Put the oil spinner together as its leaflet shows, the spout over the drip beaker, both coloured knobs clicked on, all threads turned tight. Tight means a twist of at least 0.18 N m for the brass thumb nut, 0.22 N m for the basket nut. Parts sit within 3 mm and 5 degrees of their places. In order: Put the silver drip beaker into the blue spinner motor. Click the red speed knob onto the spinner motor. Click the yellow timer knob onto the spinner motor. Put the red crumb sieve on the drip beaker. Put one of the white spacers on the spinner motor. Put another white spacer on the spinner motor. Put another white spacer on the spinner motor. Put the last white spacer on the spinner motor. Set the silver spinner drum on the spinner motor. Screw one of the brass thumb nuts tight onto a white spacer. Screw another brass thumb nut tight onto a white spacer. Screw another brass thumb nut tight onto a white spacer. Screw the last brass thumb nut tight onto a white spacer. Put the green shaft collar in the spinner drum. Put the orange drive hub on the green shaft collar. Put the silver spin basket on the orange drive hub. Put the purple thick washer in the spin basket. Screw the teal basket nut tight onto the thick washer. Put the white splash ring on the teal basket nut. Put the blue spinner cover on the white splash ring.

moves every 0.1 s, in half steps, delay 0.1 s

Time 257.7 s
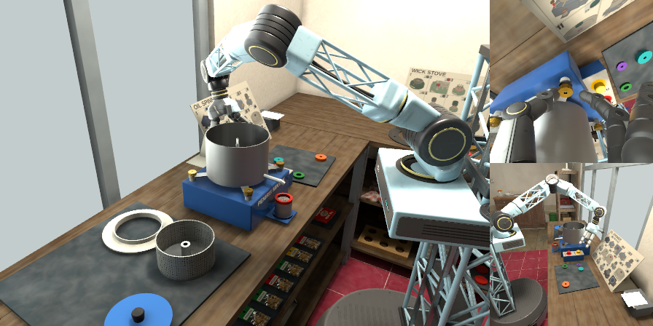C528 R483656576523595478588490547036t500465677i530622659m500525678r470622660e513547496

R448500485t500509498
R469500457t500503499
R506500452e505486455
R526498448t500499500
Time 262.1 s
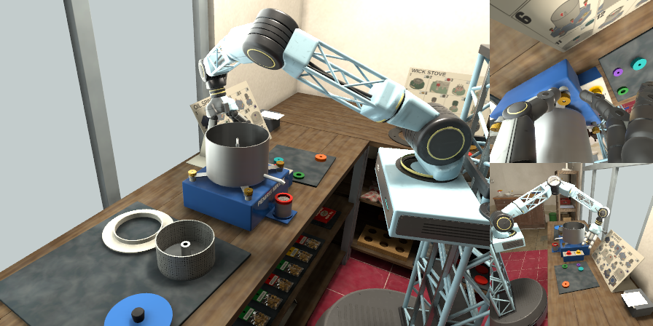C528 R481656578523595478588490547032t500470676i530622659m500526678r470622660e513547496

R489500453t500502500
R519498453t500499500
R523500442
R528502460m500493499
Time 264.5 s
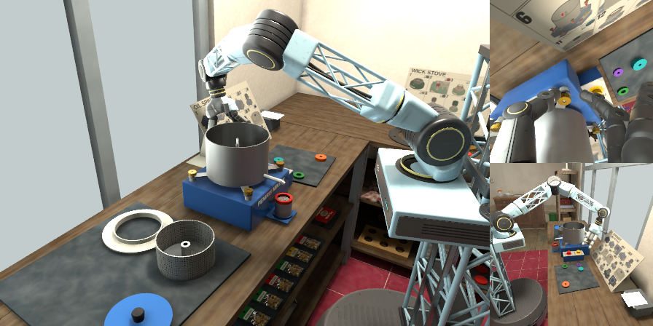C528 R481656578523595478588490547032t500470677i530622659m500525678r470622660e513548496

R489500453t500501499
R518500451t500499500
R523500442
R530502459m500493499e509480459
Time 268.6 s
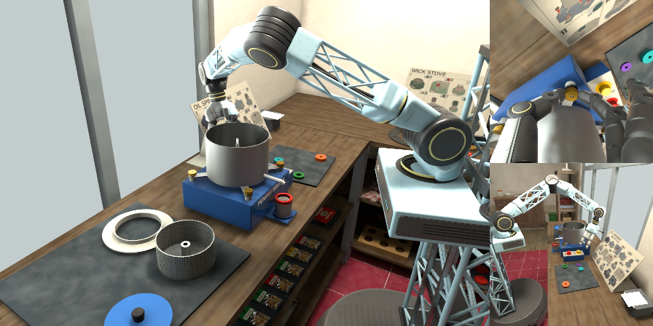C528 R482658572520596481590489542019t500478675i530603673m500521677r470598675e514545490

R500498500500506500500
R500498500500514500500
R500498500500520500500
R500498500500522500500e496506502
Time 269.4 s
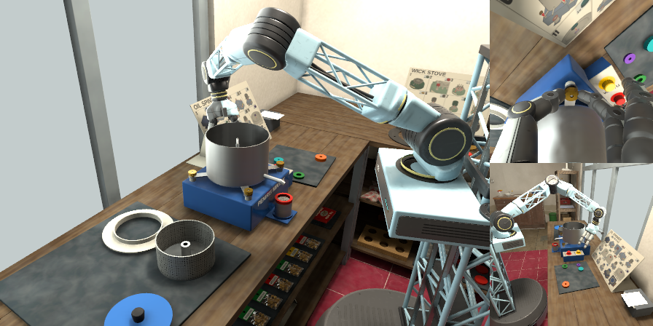C528 R482658572517596478595489529019t500478675i530598675m500521677r470595676e513546490

R499498498499494503500t500506498m500489497
Rt500499500m500500501
R497498499500498500500m500501500
Rt500499500
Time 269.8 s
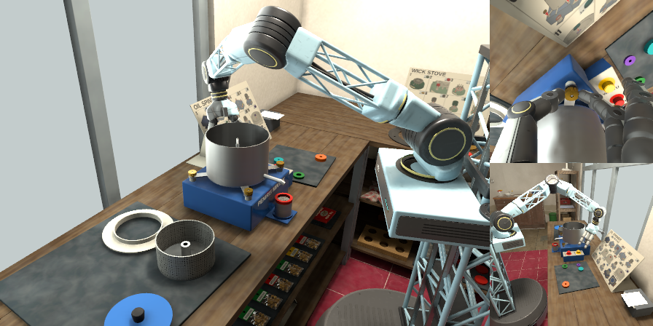C528 R481657572517596478594491532023t500477675i530598675m500523678r470595676e514545490

R500500500m500499499
Rt500497500m500501499
Rt500496500m500502499
Rm500502499
R500490500t500499500
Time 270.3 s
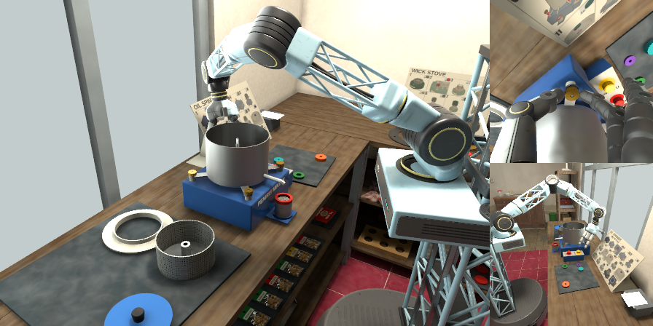C528 R481657572517596478594491532029t500473675i530598675m500525677r470595676e513545490

R500468500t500499500i500509495m500501500r500510495
R502456499t500499501i500515491m500501501r500517491
R503470501t500498501i500519487m500501501r500519489
R501492502i500516488m500501501r500516489
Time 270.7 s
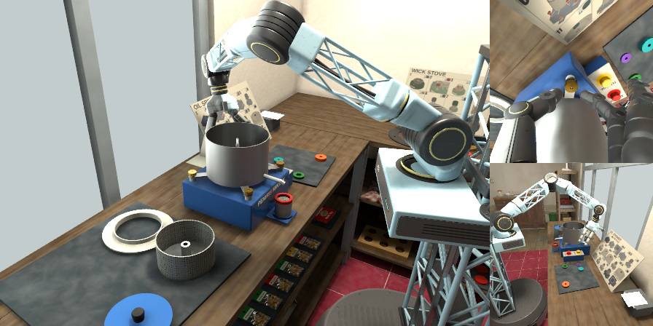C528 R482651572517596478594491532032t500472676i530611668m500527678r470610669e516542490

Ri500511491r500512491
Rt500499500i500507494r500510492
Rt500497500m500502500r500505495
Rt500485505i500495504m500514504r500496503
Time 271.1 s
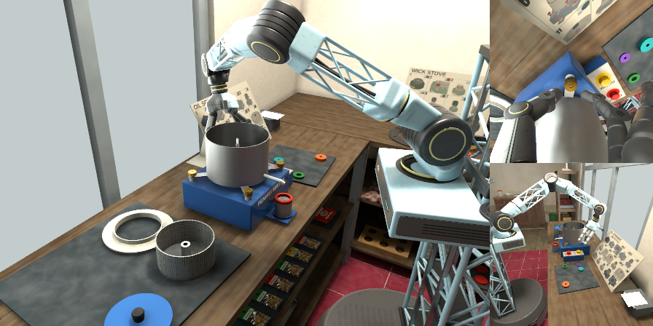C528 R481651572517596478594491532033t500471676i530622659m500527678r470622659e515542490

Rt500463506i500483513m500533505r500483512
Rt500449502i500473517m500553501r500474516
Rt500453497i500473515m500549496r500474515
Rt500465493
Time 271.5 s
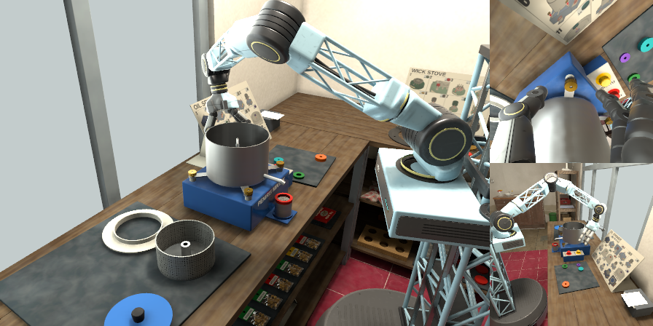C528 R481651572517596478594491532112t500433682i530603672m500569683r470603672e515542490

Rt500482495m500514496
Rt500491497
hold
R503498501t500501499i500496500m500498500r500496500
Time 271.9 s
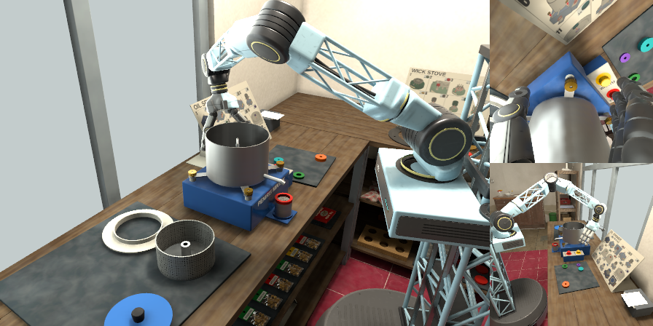C528 R481651572517596478594491532152t500409677i530591678m500590678r470591678e515542490

R510492504499496503500t500505499i500493500m500494500r500493500
R519486509499494503500t500508500i500491500m500491500r500491500
R527482512501490502500t500510500i500490500m500490500r500490500
R535484516502486504500t500510500i500490500m500490500r500490500e513480499
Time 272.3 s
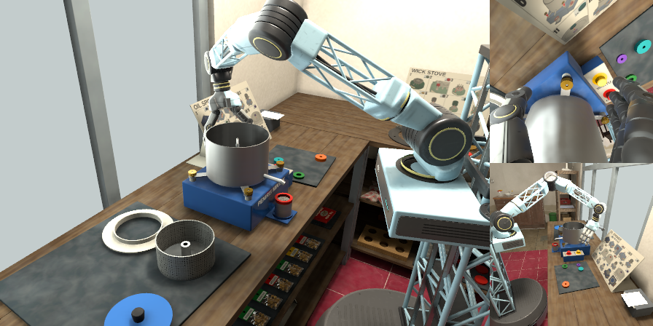C528 R485649574516596479593492536141t500416676i530580678m500581679r470581679e517539490

R545486518500482506500t500509500i500490500m500490500r500489500e515476500
R552492521501478508500t500507499i500490499m500490499r500490499
R557500522501474508500t500506499i500489499m500490499r500489499
R559506521501470508500t500506500i500489500m500490500r500489500
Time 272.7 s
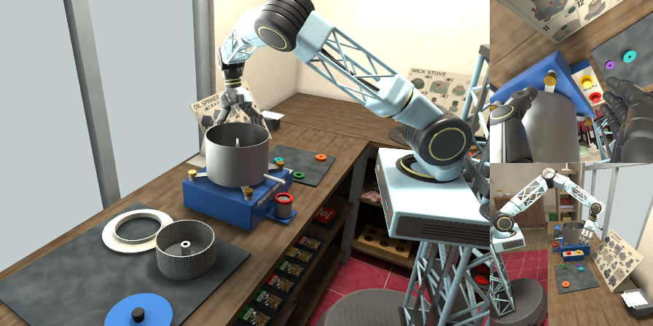C528 R494647577514597481588497548121t500425676i530569678m500569678r470569678e520535491

R558512519504468509500t500507500i500489501m500490500r500489500
R559514516504466509500t500508500i500489501m500489500r500489500
R560516514504464509500t500509500i500488500m500488500r500489500
R560518514504464509500t500510500i500488500m500488500r500489500
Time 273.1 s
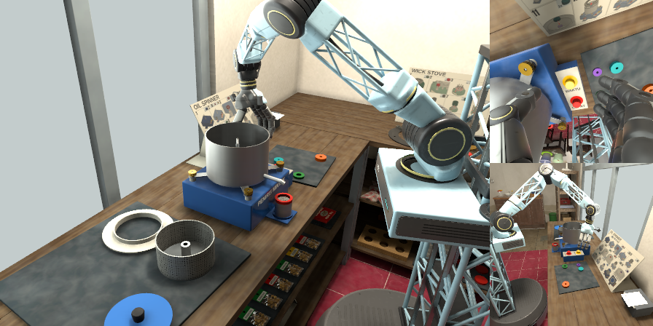C528 R506650581511598486573502568101t500432676i530556678m500557678r470556678e526527493

R559520512504464509500t500510500i500489500m500488500r500488500e526472511
R560520509505462507500t500510500i500489500m500489500r500488500
R560520507505462507500t500510500i500489500m500489500r500488500
R559520506506462508500t500510500i500488500m500488500r500488500
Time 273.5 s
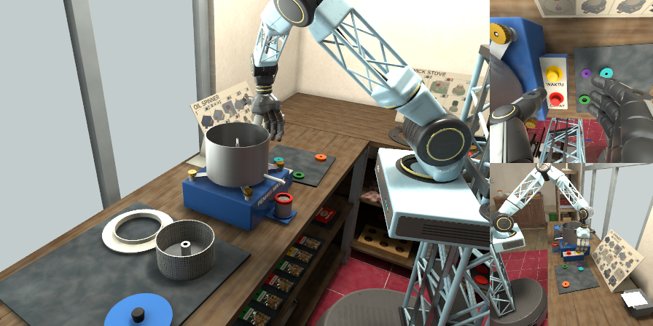C528 R519654584508599491551504586077t500443676i530542678m500543678r470542678e532521497

R560522503506464508500t500510500i500488500m500488500r500488500
R559522501507466506500t500511500i500495500m500490500r500495500
R558524499506466504500t500512500i500495500m500495500r500495500
R558526497506468504500t500512500i500497500m500497500r500497500
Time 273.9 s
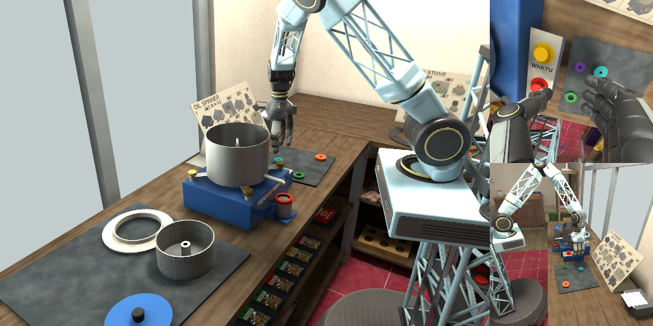C528 R532659585504600496526503596052t500455676i530531678m500530678r470531678e540513501

R557526496506470504500t500512500m500498500
R555528492505474502500t500502499r500499500
R554532488503476503500t500509498i500494499m500494499r500494499e522486527
R548536486503480503500t500503500i500499500m500499500r500499500e520490531
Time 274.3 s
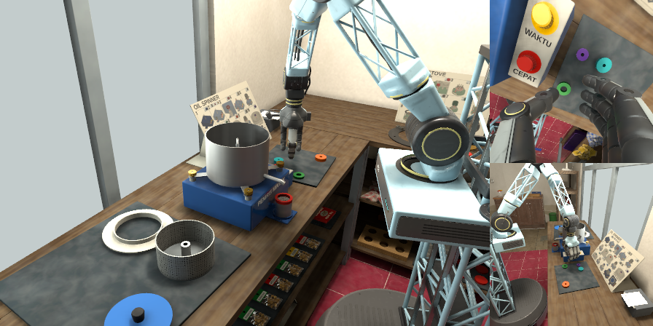C528 R543665583502600500505500600040t500465676i530528678m500528678r470528678e547508507

R539536484503484501500t500505500m500501500
R529536481503488501500t500504500i500499500m500499500r500499500
R516534480503492501500t500502500i500501500m500502500r500502500
R508528483i500501500m500501500
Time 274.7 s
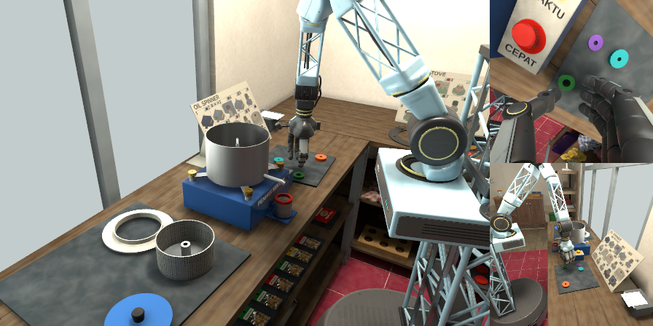C528 R551673580500600502493498600033t500470676i530526678m500526678r470526678e550507514

R501522487500498500500
R498516490500498500500
hold
R499500498
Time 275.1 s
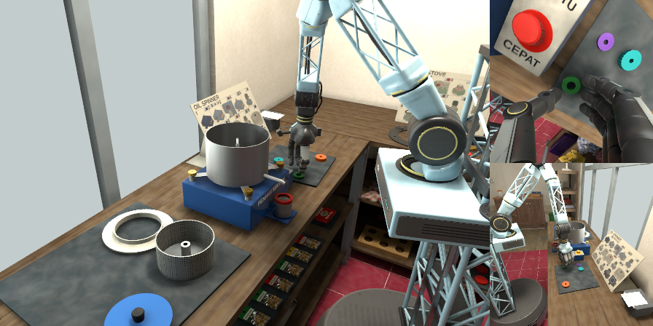C528 R551677577500600503491497600034t500470676i530527678m500527678r470528678e550508517

hold
hold
R500516500t500502500i500499500m500498500r500498500
R501530502m500499500r500499500
R499532503t500501500
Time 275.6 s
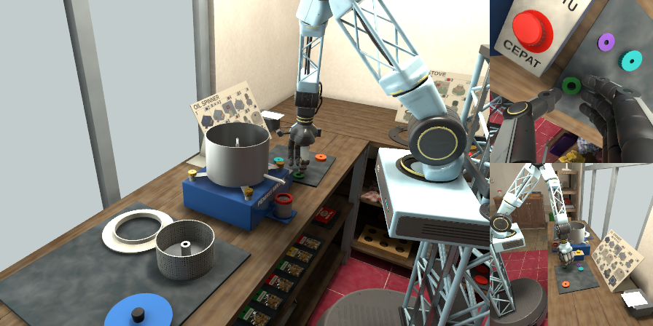C528 R551678577500600503491497600033t500471676i530527678m500527678r470528678e550509518

R500524500t500501500i500499500
R500514500t500504499i500498500m500498500r500498500
R500508500t500502500i500497500m500497500
Rt500505500i500495500m500494500r500494500
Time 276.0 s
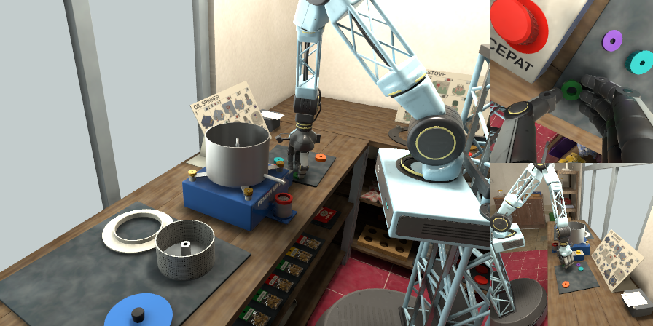C528 R551684577500600503491497600030t500472675i530526678m500526678r470526678e548512523

Ri500495500r500492500
Ri500495500m500495500r500496500
Rt500504500i500495500m500500499r500496500
Rt500504500i500496500r500496500
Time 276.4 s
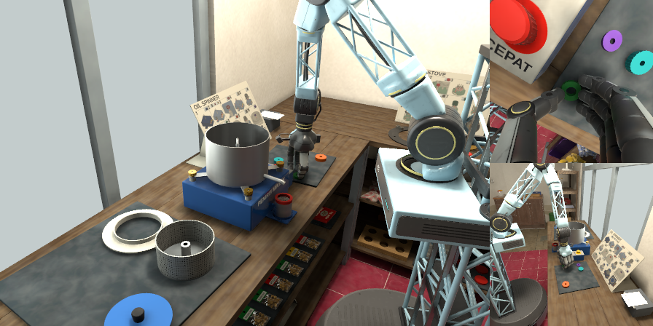C528 R551684577500600503491497600024t500476675i530520678m500523678r470520678e548512523

Rt500504500
Rt500501500i500499500r500501500
Rt500501500m500498500r500501500
R500498500t500504499i500497499m500496500r500498499
R500478500500498500500t500506498i500496499m500495499r500496499
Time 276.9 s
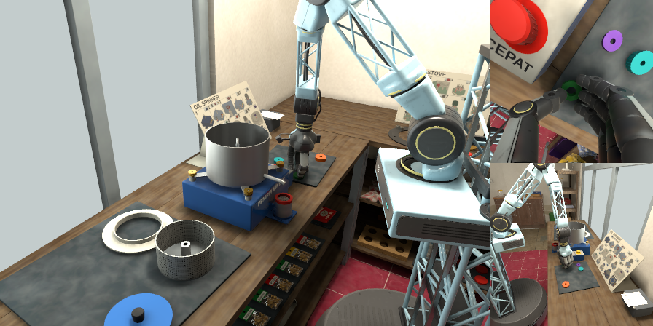C528 R551684577500600502491498600021t500480675i530517678m500524678r470518678e548512523

R497450497500494500500
R487418490500488500500
R476400484500482500500e533450410
R465396480500480500500
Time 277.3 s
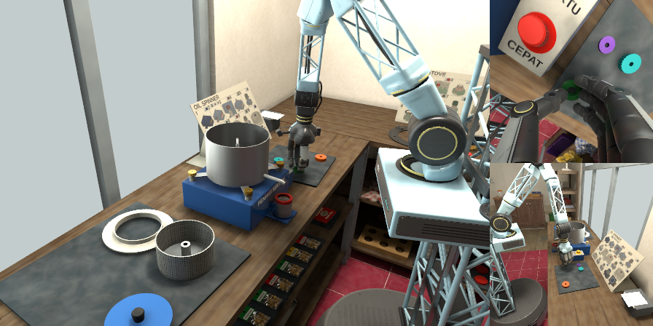C528 R550674577499600502487498599020t500481675i530513677m500524678r470514677e552506515

R459396476499478498500
R456396473499478498500
R453394470499478498500
R450396469499478498500
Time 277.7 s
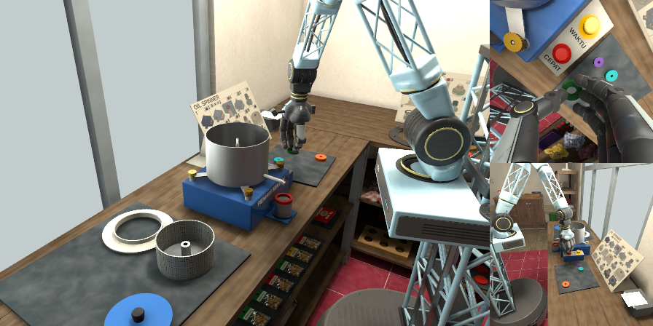C528 R542652572499600502472497596020t500481675i530513677m500524678r470514677e563495497

R447398468499478498500e562468448
R444400465499478498500e560472457
R440404460499478498500e558476469
R431412455500478500500e546482476
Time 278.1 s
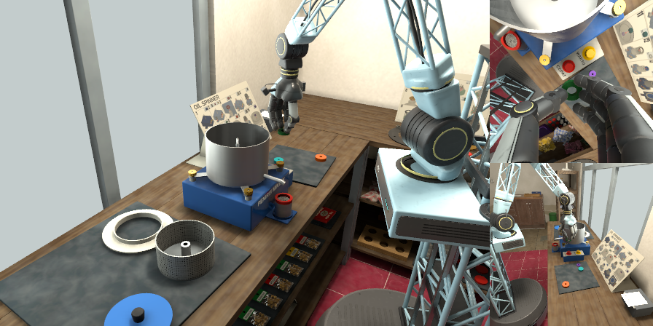C528 R531630565499600503457497590020t500481675i530513677m500524678r470514677e578488486

R422426448500478500500e530490479
R413448439499478498500
R407472433499478498500
R406494431498478501500
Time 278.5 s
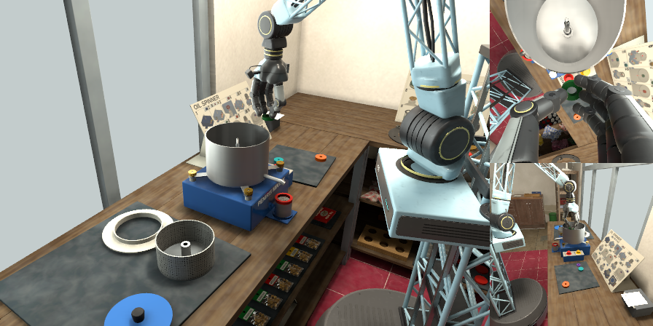C528 R515614554498600503443497582020t500481675i530513677m500524678r470514677e585485481

R412510435498480501500
R431516451498484501500
R450516465498488501500
R474508480
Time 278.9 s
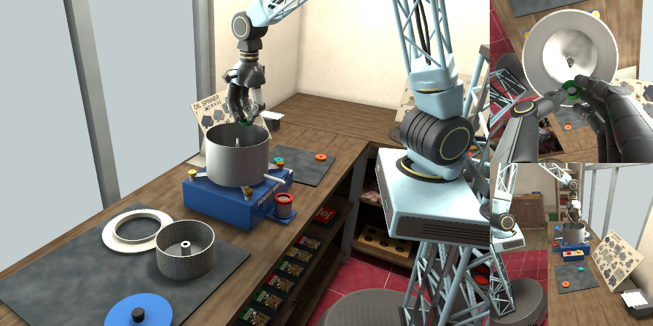C528 R497615541499600502432498573020t500481675i530513677m500524678r470514677e576489476

R491502493501496502500
hold
hold
R495512489
